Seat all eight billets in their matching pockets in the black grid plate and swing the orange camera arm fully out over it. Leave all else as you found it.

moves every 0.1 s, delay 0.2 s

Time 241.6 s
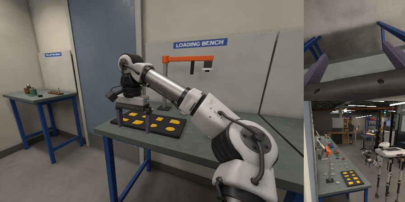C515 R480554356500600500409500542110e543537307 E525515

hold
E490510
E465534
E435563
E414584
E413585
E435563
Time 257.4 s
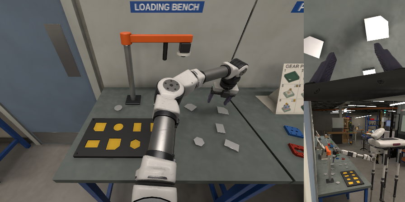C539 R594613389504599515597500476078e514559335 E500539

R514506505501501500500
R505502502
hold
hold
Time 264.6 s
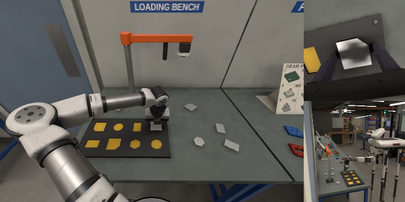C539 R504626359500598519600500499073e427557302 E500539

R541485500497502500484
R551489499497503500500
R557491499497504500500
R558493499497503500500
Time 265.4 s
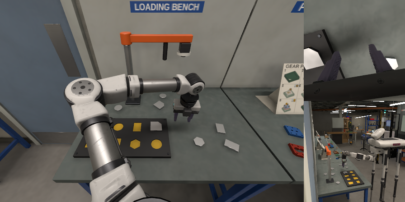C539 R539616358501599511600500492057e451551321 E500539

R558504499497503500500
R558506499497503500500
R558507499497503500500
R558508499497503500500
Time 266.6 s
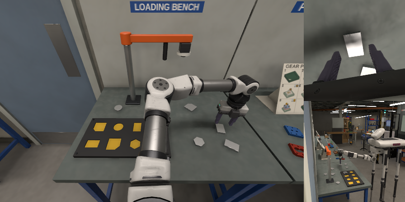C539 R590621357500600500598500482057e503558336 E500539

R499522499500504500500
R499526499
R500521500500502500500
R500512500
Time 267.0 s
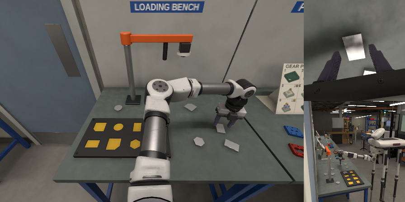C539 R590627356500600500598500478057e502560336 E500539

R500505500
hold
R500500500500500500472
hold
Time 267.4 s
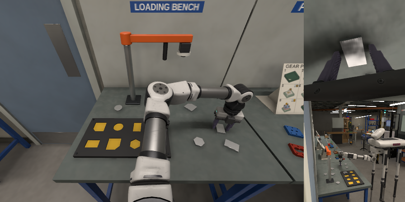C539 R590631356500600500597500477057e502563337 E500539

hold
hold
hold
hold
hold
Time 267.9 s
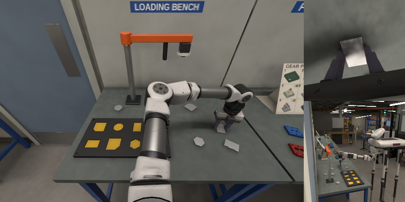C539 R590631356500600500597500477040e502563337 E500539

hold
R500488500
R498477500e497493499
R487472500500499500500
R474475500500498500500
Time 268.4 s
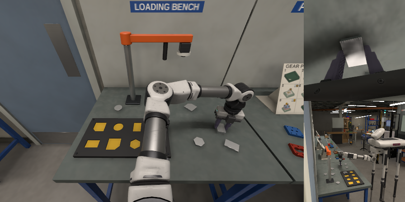C539 R590628356500600500597500477039e502562337 E500539

R460480500500497500500
R452484499500497500500
R448489499500497501500
R447492499
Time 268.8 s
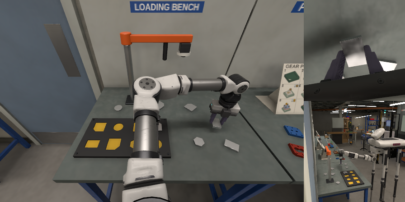C539 R578619357500600501598500480039e492557336 E500539

R446494500499498501500
R446495500499497500500
R445497500500496500500
R446498499500497501500
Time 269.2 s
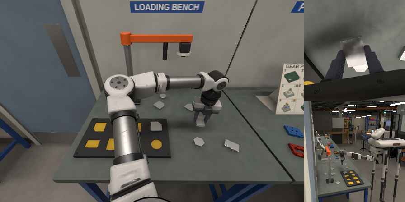C539 R556615357499600501599501483039e472553331 E500539

R446499499500497501500
R446500499499497501500
R446501500499497501500e459503473
R446502500500497501500e461506472
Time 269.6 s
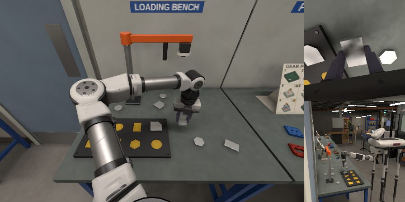C539 R534615356499600501599501488039e453552323 E500539

R446504499500497501500
R446505499500497500500
R446506499500497500500
R447507499500497501500
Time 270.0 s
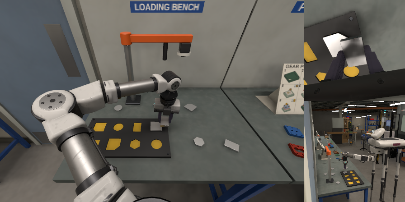C539 R511616356498600501600502492039e436554311 E500539

R447508500
R449509500500498501500
R457507500500497500500
R469505499
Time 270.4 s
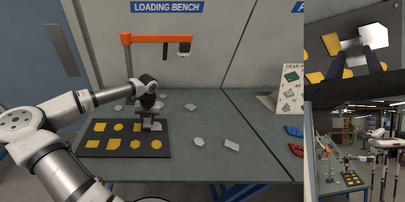C539 R489619357498600501600502496039e424556297 E500539

R483502500
hold
hold
hold
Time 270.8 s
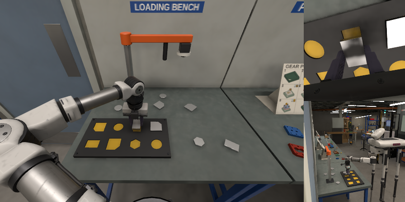C539 R478621357498600502600502498039e419558289 E500539

hold
R501509505502500497500
R501517510503500494500
R501517508502499494500
R500511503
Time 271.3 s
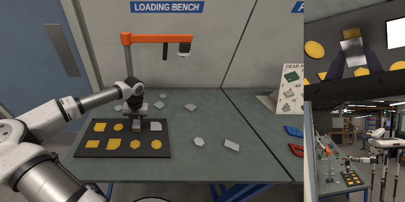C539 R478622357499600503600501498039e418559289 E500539

R500505499
R498502498
R499502499499500503500
R500503500497500505500
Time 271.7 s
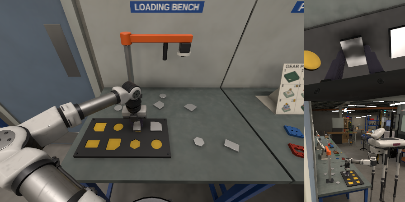C539 R478627359504600504600496499039e417563288 E500539

R501502500497500504500
hold
hold
R500500500500500500514
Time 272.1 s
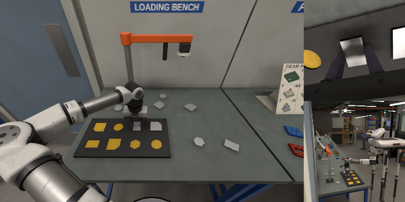C539 R478628359500600501600500499039e418562291 E500539

hold
hold
hold
R500498500
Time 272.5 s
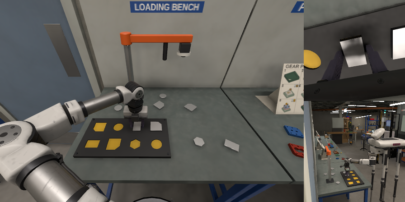C539 R478628359500600501600500499053e419562291 E500539

R500489500
R501479503501501500500
R508478514502503500500
R516482528504506500515
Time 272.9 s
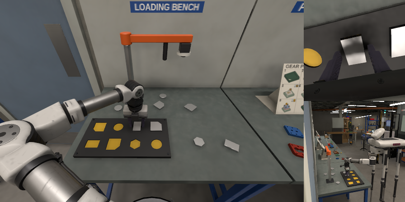C539 R478625359500600501600500499053e419561291 E500539

R522488540506508500500
R525492546508509499500
R527495549508510499500
R528497550508510499500
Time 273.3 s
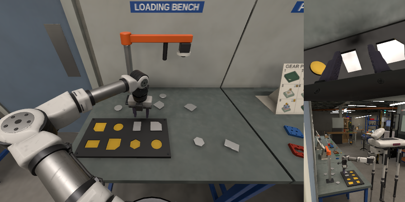C539 R485618371500600508600500490053e424558297 E500539

R529499551508510498500
R528500550508511498500
R527503550509511498500
R528505550509510498500
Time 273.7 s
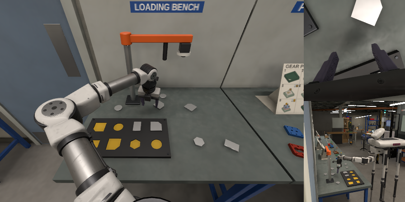C539 R497617392505598518597500476068e434560311 E500539

R528507550508510497500
R528508550508510497500
R527511550508510497500
R526511548508510497500
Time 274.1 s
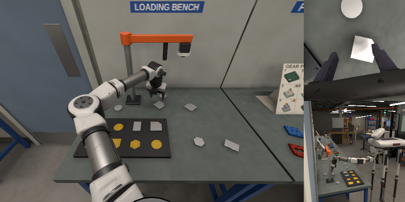C539 R508619412512596527592500462068e446565322 E500539

R521510539506508497500
R515508528505506498500
R508504515
R503502506
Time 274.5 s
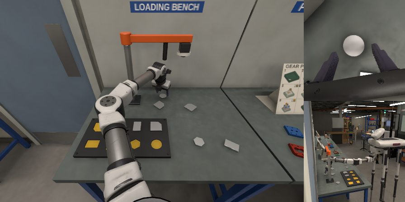C539 R518623429519592533587500451068e461572331 E500539

hold
hold
R499504501
R499508501
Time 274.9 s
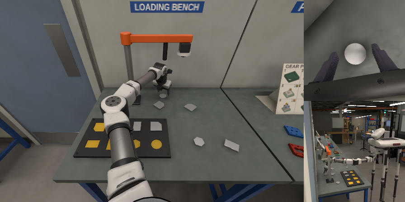C539 R520624432520592535586500449068e464573332 E500539

R499514501
R500516501
R500512500
hold
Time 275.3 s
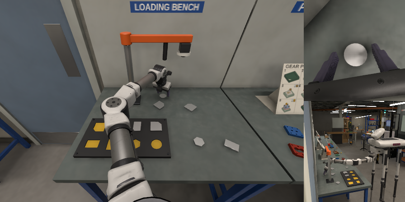C539 R519628432520592535586500449068e464575332 E500539

hold
R500500500500500499472
hold
hold
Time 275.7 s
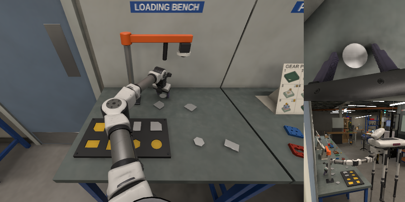C539 R519630432520591535586500449068e464576333 E500539

hold
hold
hold
hold
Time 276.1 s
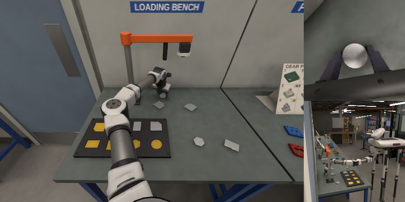C539 R519630432521591535586500449050e464577332 E500539

hold
R500488500
R499477498500501500500
R497472487500502500500
R495477473500504500500
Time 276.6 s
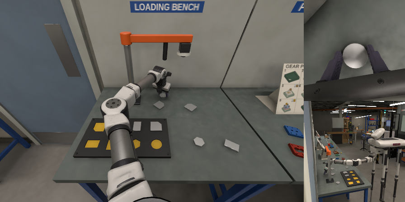C539 R519627432521591535586500449050e464576332 E500539

R493482459500506500500e460492479
R491486451500507500500e457496476
R490490447499508500500e458496473
R490492446499509500500
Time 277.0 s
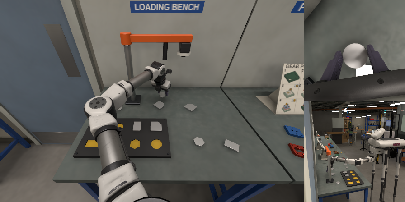C539 R517618420523591534583500444050e454571327 E500539

R490495446499508500500
R490496446499508500500
R490497445498508500500
R490498445499509500500
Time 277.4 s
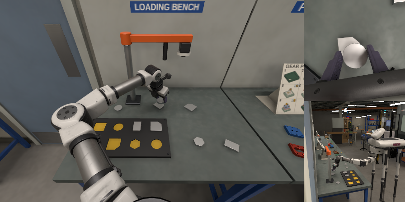C539 R513615398526591532576501435050e437569316 E500539

R490500445499509500500
R490502445499508500500
R490504445499508500500
R490504445499508500500
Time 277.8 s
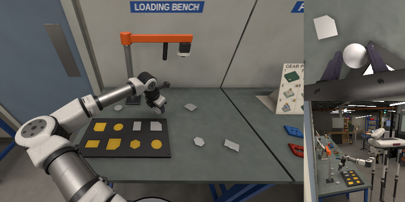C539 R508614376529591528568501426050e425569302 E500539

R490505445499509500500
R490507445499509501500
R490508446499508500500e483512458
R491508448499508500500e485513458
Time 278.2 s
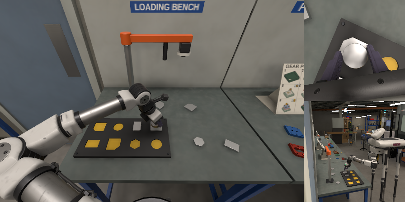C539 R504616353532592525559501419050e415571286 E500539

R492507456499507500500e489511463
R495506468499505500500e493507473
R498504483e497505486
R499501494e500501496
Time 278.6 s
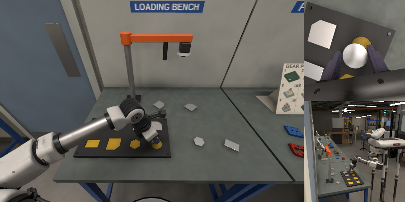C539 R500619334533592521550502414050e409574269 E500539

Re500500499
hold
hold
R509504505500500498500
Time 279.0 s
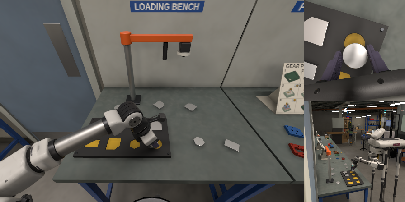C539 R500619331534592520549501413050e408575266 E500539

R518508510500500497500
R516511509500500496500
R508511505500500497500
R503510501
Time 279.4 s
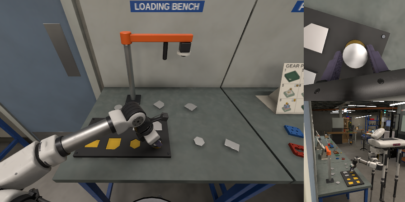C539 R504621334536591520549499413050e409576269 E500539

R501508500
R499505500
R497503500
R498504500500500504500
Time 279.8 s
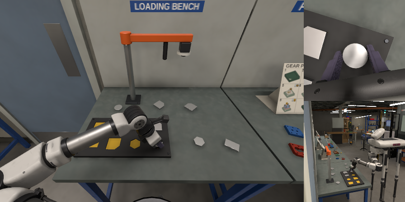C539 R505625334538590520549498413050e409580271 E500539

R500504501501500507500
R501503500501500506500
hold
hold
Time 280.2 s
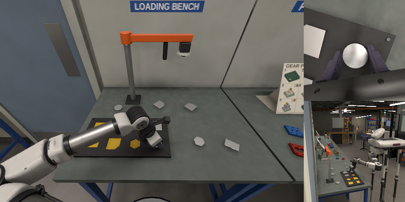C539 R505626334533592520549502413050e409577273 E500539

R500503500
R499503499
hold
hold
R501494500499500502500
